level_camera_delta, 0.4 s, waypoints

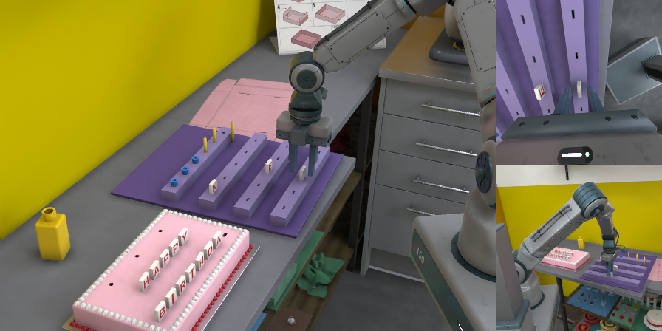R 119 745 1267, 0 100 0, 93 0 -37, 30. Base. Camera 804, 0 50 86, 100 0 0

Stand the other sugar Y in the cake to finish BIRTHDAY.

R500508500500500500500 B500500500
